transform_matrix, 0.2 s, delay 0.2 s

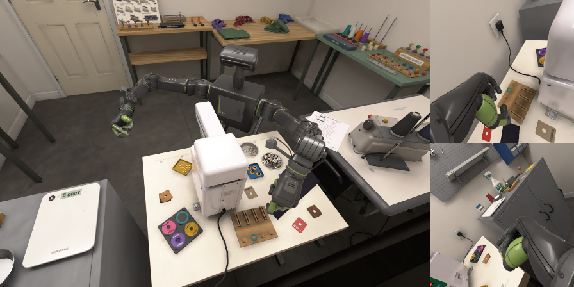R 584 -285 907, 34 92 -18, 94 -35 0, 0, tips 21 44 80, 17 48 125, 6 44 74, -10 40 66, -22 39 60. L 611 349 922, -9 -21 -97, -99 -11 11, 16, tips 17 -25 106, 17 -69 107, 6 -43 74, -10 -40 66, -22 -39 60. Base. Camera 970 300 1515, -62 -27 -73, -44 90 4
right matrix: 0.064 0.938 0.340 0.584 0.165 -0.346 0.924 -0.285 0.984 -0.003 -0.177 0.907; gripper: 0.000; thumb: 0.021 0.044 0.080; index: 0.017 0.048 0.125; middle: 0.006 0.044 0.074; ring: -0.010 0.040 0.066; little: -0.022 0.039 0.060
left matrix: 0.135 -0.987 -0.086 0.611 -0.971 -0.114 -0.209 0.349 0.197 0.112 -0.974 0.922; gripper: 0.016; thumb: 0.017 -0.025 0.106; index: 0.017 -0.069 0.107; middle: 0.006 -0.043 0.074; ring: -0.010 -0.040 0.066; little: -0.022 -0.039 0.060
base: 0.000 0.000 0.000

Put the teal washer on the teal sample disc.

right matrix: 0.065 0.938 0.340 0.585 0.165 -0.346 0.924 -0.285 0.984 -0.004 -0.177 0.906; middle: 0.006 0.043 0.075
left matrix: 0.070 -0.997 -0.023 0.656 -0.969 -0.062 -0.240 0.352 0.238 0.039 -0.971 0.853; gripper: 0.015; ring: -0.010 -0.040 0.067
